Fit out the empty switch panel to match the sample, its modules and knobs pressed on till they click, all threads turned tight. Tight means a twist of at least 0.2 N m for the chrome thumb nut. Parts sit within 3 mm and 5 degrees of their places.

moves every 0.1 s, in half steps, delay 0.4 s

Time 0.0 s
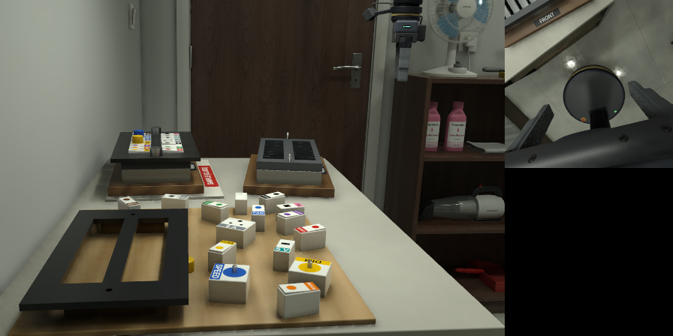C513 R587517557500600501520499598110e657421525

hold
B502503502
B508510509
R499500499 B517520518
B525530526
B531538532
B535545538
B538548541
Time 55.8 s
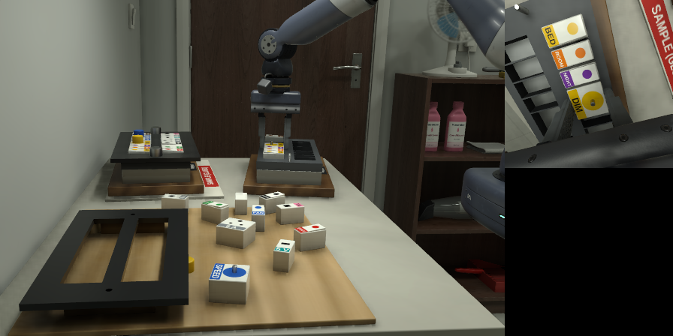C513 R514558546500600500400500506044e571451507

hold
R501492501500500500512
hold
hold
R501498499
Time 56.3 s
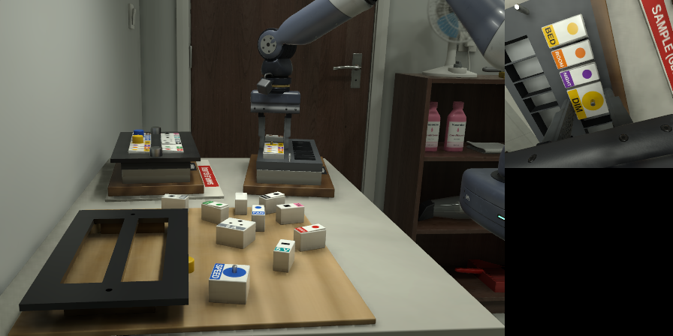C513 R514558546500600500400500506044e572450507

R501484499
R501460496
R499444476501512501500
R495438441500528500500
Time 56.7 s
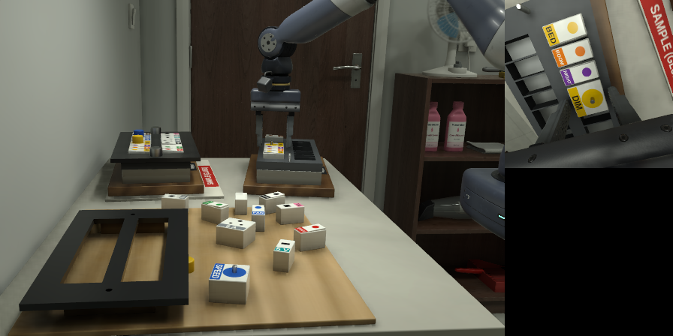C513 R514557547500600500400500506056e572450507

R490456409500542500500
R486482388500554500500
R486502377499560499500
R487506375499560499500
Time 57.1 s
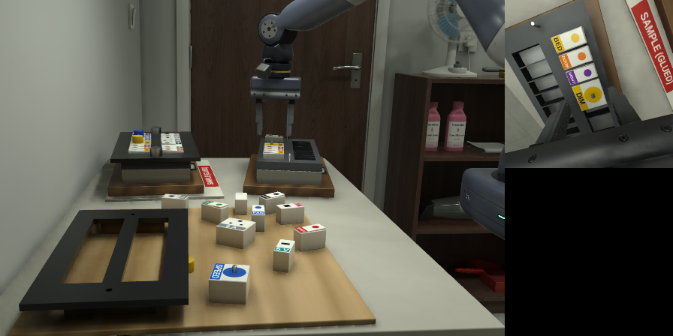C513 R514548543500600500401500512056e574446504

R487506375500560500500
R484506378500560500500
R484506378497562500500
R486506380499560501500
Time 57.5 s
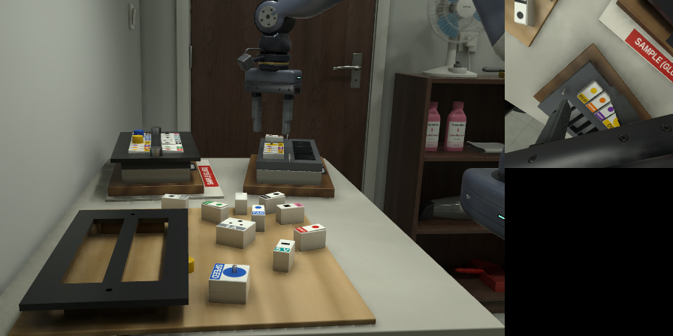C513 R511545518500600500414500550056e576440492

R487504378500560500500
R486506377499560499500
R484512381497560500500
R489524391499556501500
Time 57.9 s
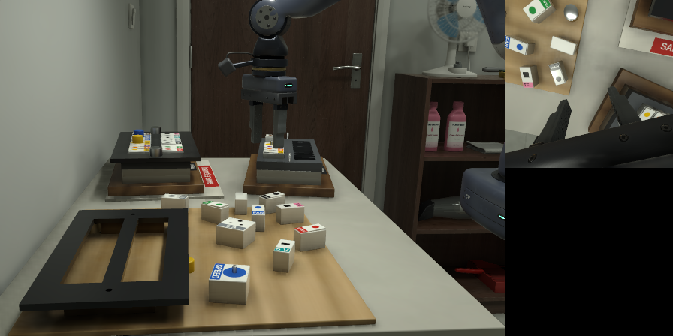C513 R507546491500600500445500583056e575438480

R491536416500542500500
R495542458500522500500
R499536487
R501518499
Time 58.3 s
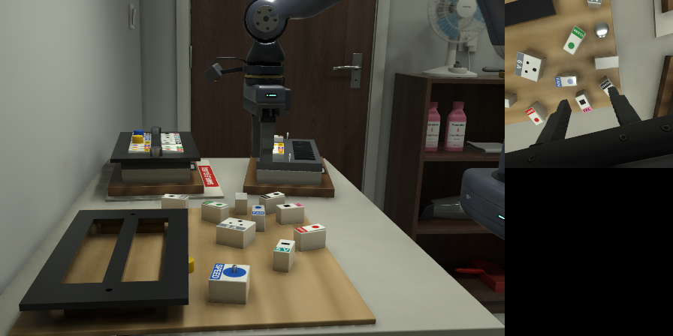C513 R504549465500600500486500599056e573439468

hold
hold
hold
hold
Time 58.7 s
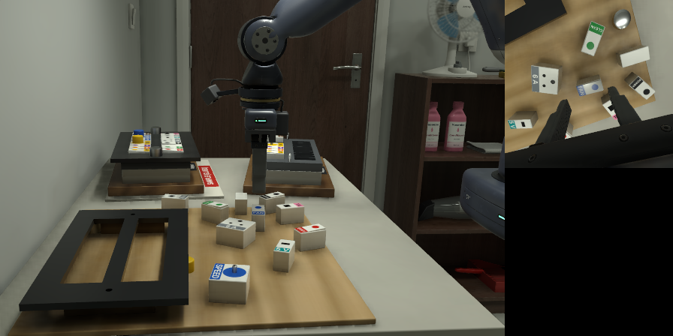C513 R503556456500600501500499600056e568443462

hold
R501498504
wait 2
R501498501
hold
R501500501
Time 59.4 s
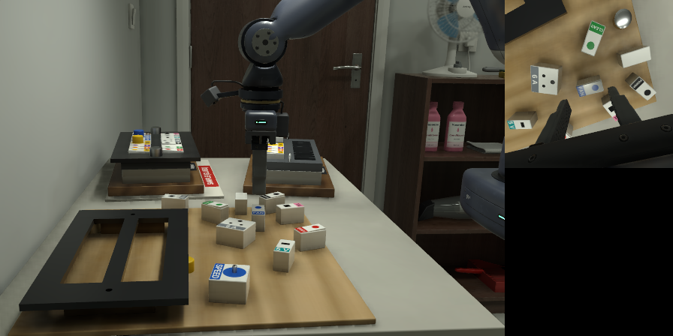C513 R503557456500600500500500600056e568443462

R501514501
R503530503
R503540503
R503542503
R501534501
R503526500
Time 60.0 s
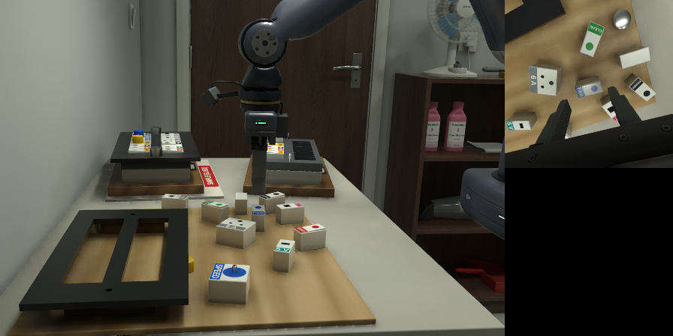C513 R503558457500600500500500600056e567444462

R503512500
R501504501
hold
hold
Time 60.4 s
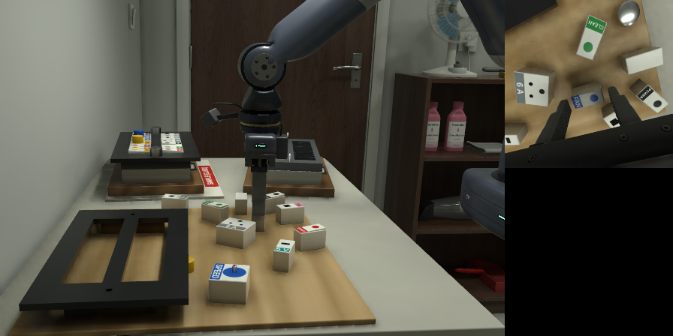C513 R503567457500600500500500600056e563448462

R501498499499500501477
hold
R501498501
hold
hold
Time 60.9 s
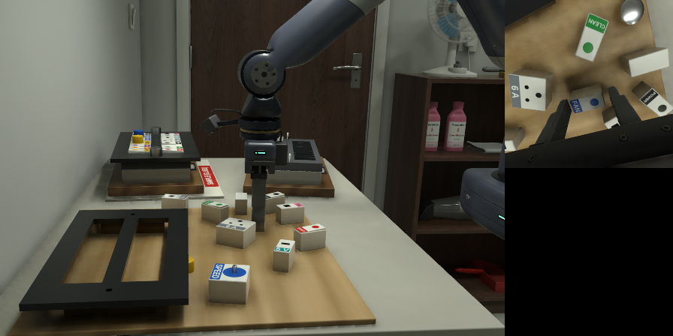C513 R503569457500600500500500600056e562449462

hold
R503494500
R503474500
R501450501
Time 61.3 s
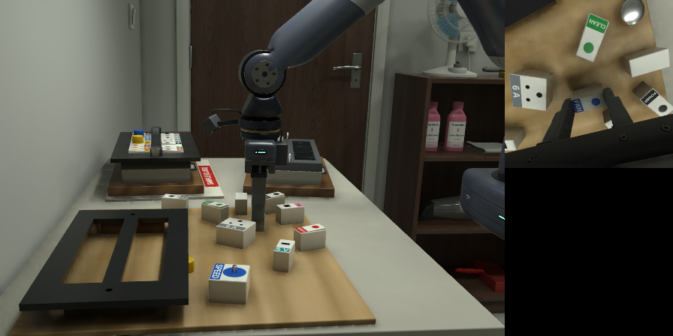C513 R503569457500600500500500600044e562449462

R501420504
R503398511500496500500
R507398538500484500500
R511416568501470499500
R513450593500460500500
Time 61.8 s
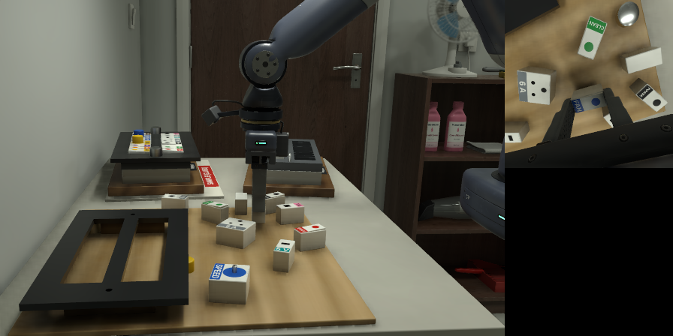C513 R503565457499600500500500600044e565446462

R516478610500452500500
R516496616500450500500
R514500618500448500500
R514502620503446500500
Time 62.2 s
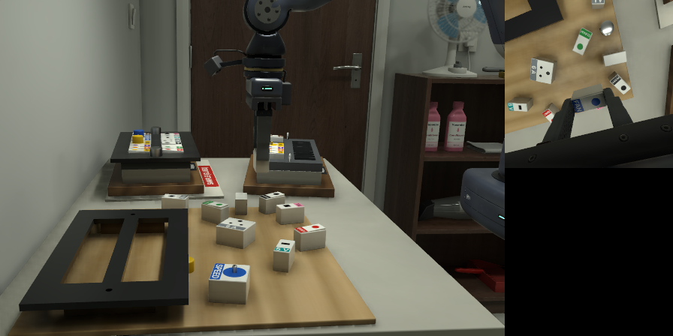C513 R504543465500600500488500599044e575437466

R516502619503448500500
R516502616500448500500
R516502619500446500500
R516502616501448501500
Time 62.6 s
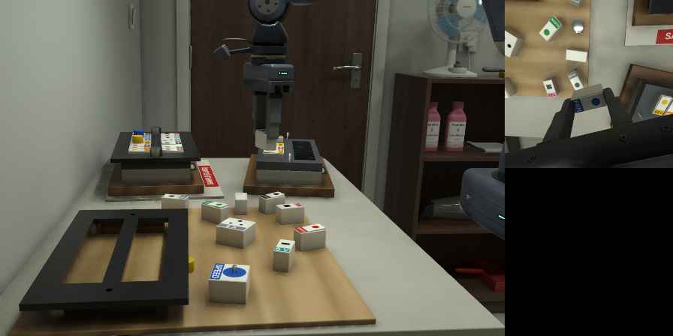C513 R507540486500600499458501591044e578436477

R514502618501448501500
R514502618501448501500
R514502615501448501500
R514508612501450501500
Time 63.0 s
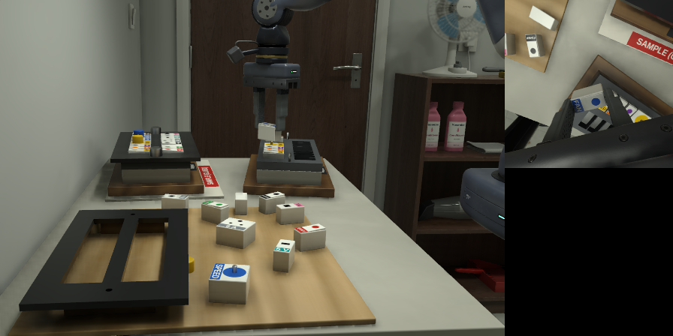C513 R510541515500600499423501563044e577438489

R513516599501456501500
R509528564501470499500
R504536527501486499500
R501524504
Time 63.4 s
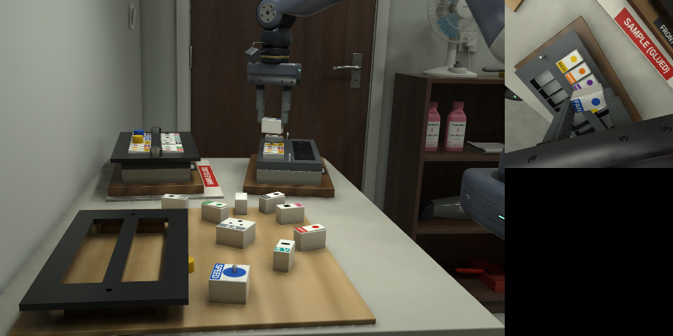C513 R513542538500600499406500534044e576443501

hold
R501498499
hold
hold
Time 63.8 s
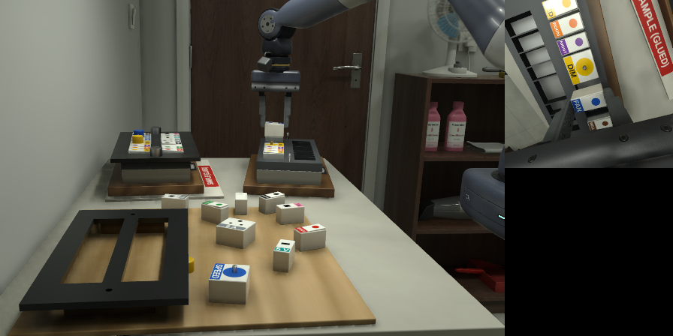C513 R515548556501600500400501506044e574450510

hold
R501498496
hold
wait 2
R503508497
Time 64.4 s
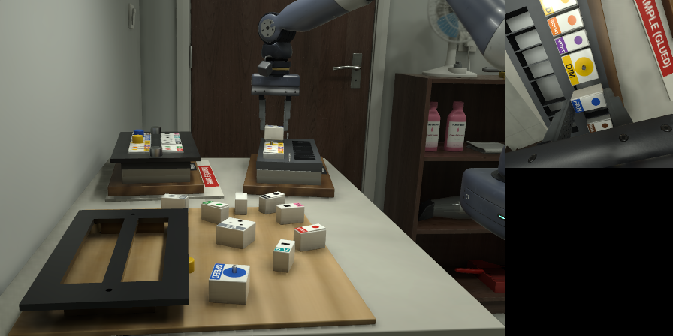C513 R515549556500600500400500506044e574451510

R503516497
R501520499
R501520499
R501524499
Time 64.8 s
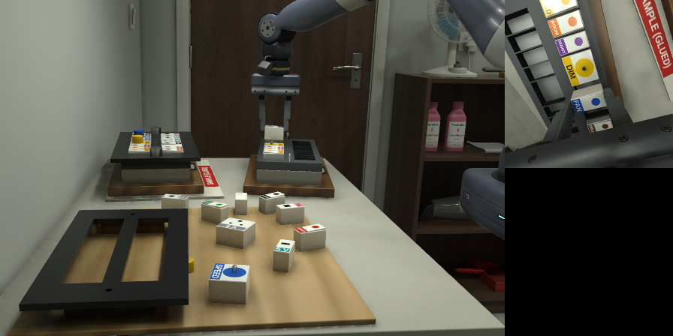C513 R515549556500600500400500506044e574450510

R501526499
R500528500
R500534500
R500534500
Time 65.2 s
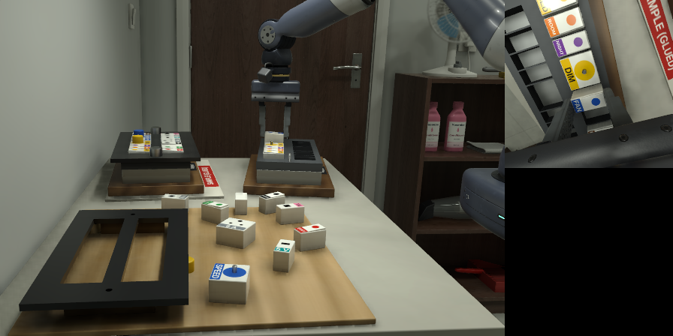C513 R515552556500600500400500506044e573452510

R500538500
hold
R500528500
R500512500
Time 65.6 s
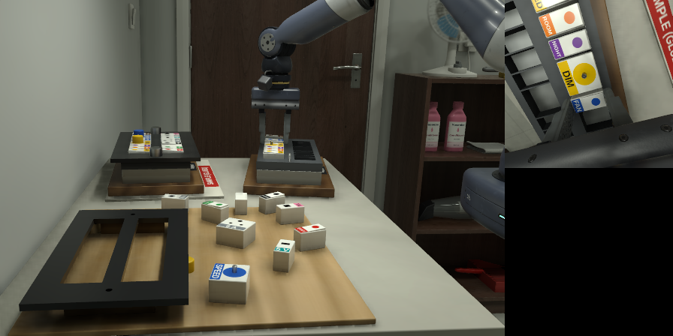C513 R515557555500600500400500506044e572454511

R500496500
R500492500
hold
hold
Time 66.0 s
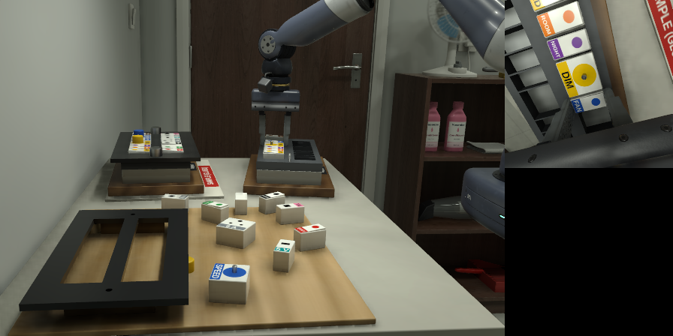C513 R515558555500600500400500506044e571454511

R500492500501500501512
hold
hold
hold
R503486497
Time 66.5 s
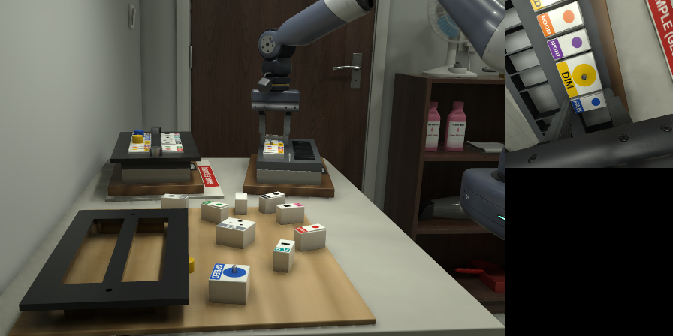C513 R515558555500600500400500506044e572454511

R503462497
R499444476
R494438439
R490454407
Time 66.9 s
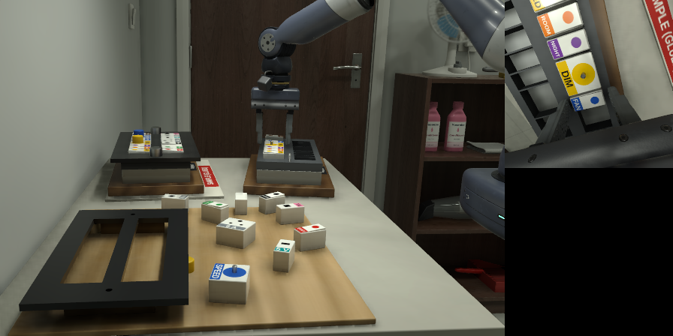C513 R515557555500600500400500506056e572453511

R486480385499502499500
R484498375
R484504375
R486504377
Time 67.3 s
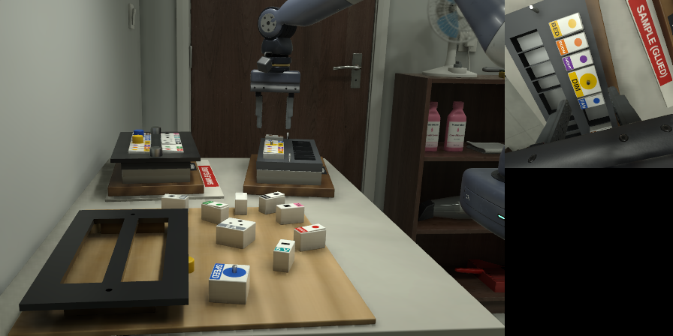C513 R514545547500600501400499506056e575447506

R484502375
R483502374
R484502375
R484504375
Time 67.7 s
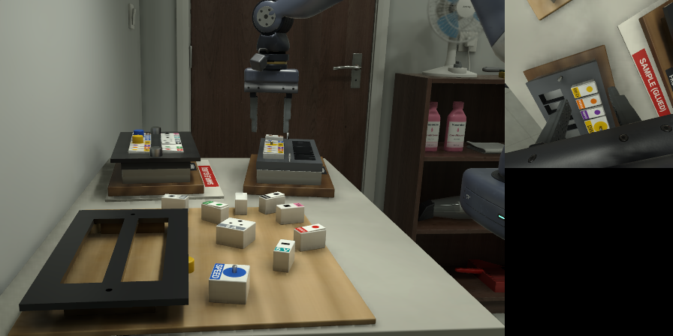C513 R511544524500600500400500507056e576441493

R484504375499502501500
R484502378
R484502375
R483502377
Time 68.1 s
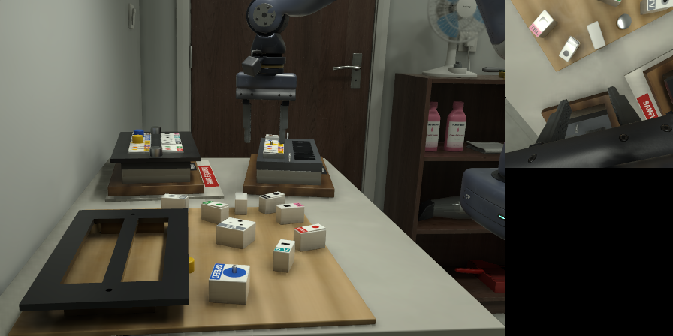C513 R506545493500600500400500507056e575438480

R484504378
R484504375
R484502375500502500500
R484502378
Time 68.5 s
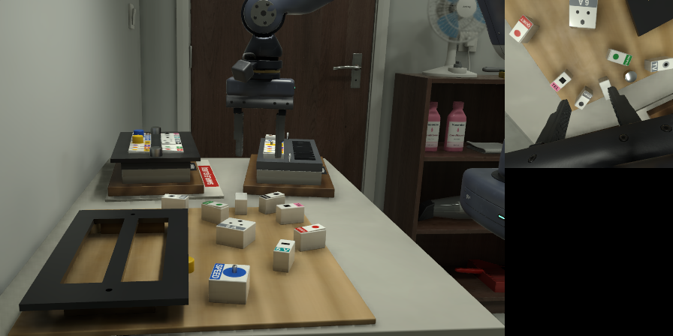C513 R503546465500600500400500508056e573438468

R483502377
R483502377
R484502378
R486508380
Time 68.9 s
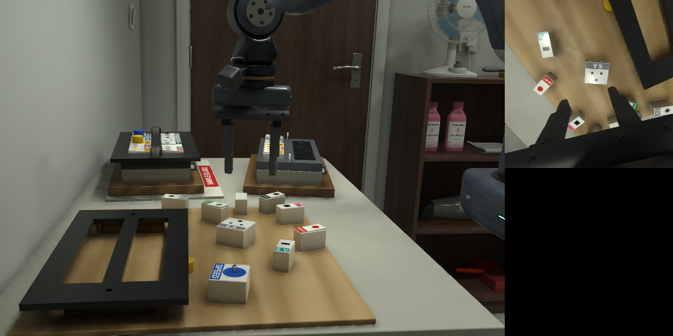C513 R499547438500600501400500509056e570442456

R486520388
R488532416
R493542456
R499536487
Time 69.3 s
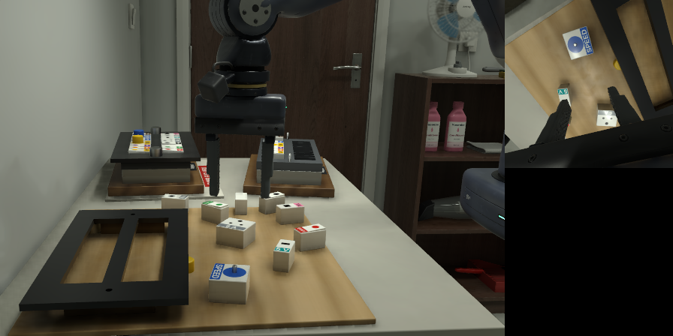C513 R495548411500600501400500509056e566450442

R503516500
hold
hold
hold
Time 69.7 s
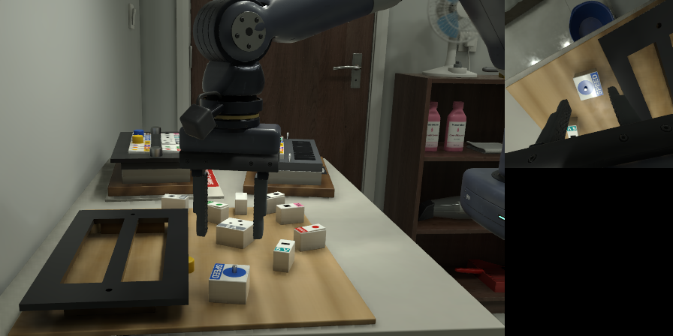C513 R493556395500600501400500509056e562461432

hold
hold
R500498506
hold
R501498504
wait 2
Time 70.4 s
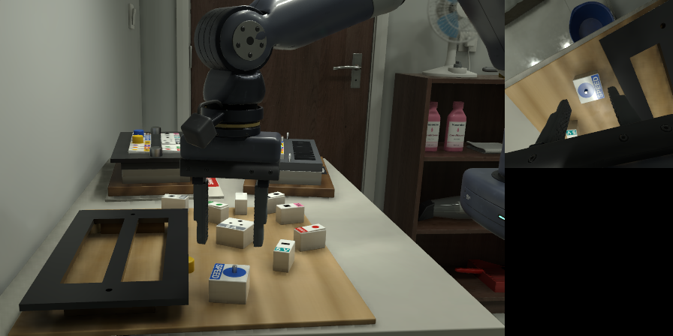C513 R493557395499600500400499509056e561461431

R503512503
R503528503
R503540503
R503540503
R501534501
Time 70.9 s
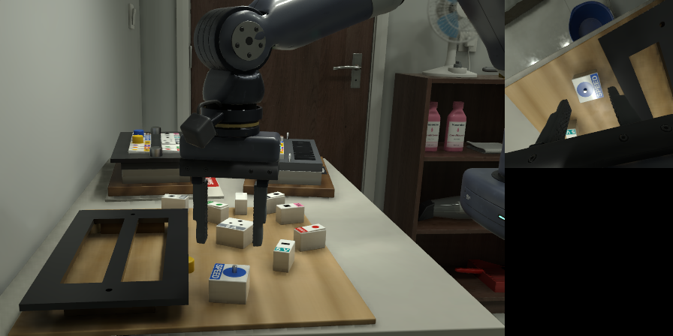C513 R493557396499600500400499509056e561461432

R501524501
R501512501
hold
hold
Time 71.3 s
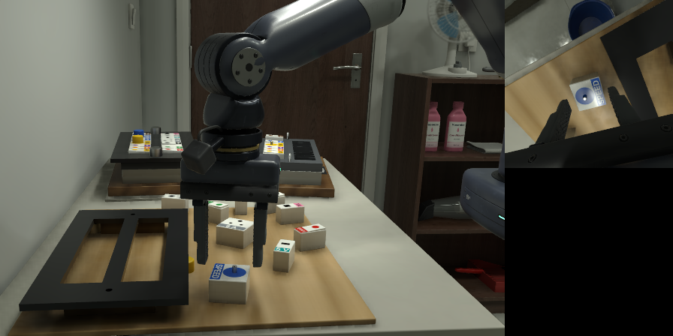C513 R493565396500600500400500509056e559465431

hold
R501498501500502500478
hold
hold
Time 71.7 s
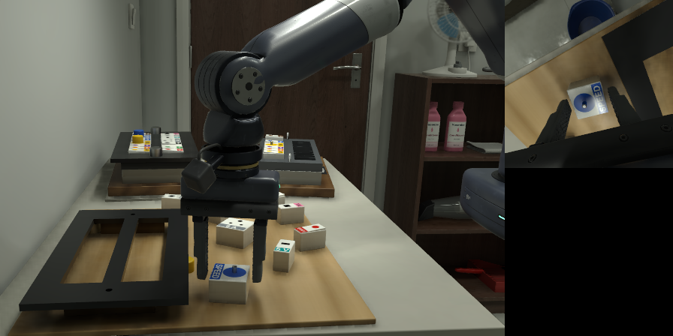C513 R493569396499600500400499509056e559467430

hold
hold
hold
R503484503
R503460503
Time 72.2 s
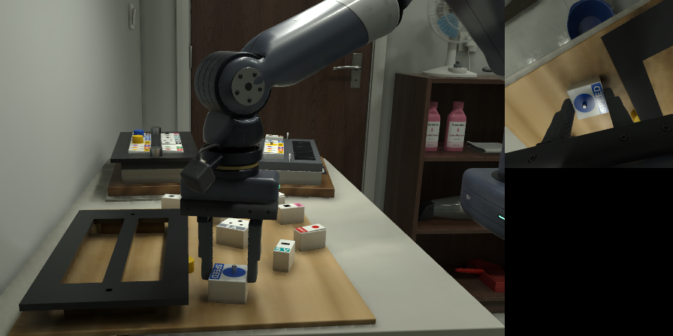C513 R493569396500600500400500510044e558467430

R501428504
R501400507499502499500
R505394528499514499500
R509404561500530500500
R513436591500546500500
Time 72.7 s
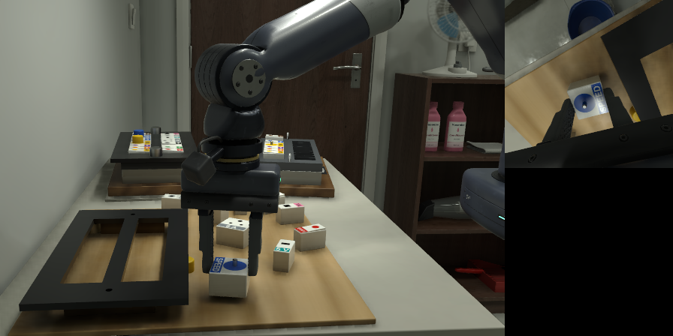C513 R493565396500600500400500510044e559465431

R517468609500556500500
R517490618501562499500
R517498620501564499500
R517500623500564500500
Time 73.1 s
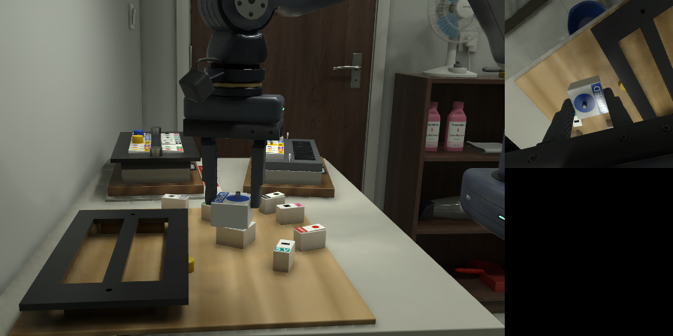C513 R494544402500600500402500521044e565453437

R520500623500564500500
R518500622501564499500
R518500622501564499500
R517500620500562500500
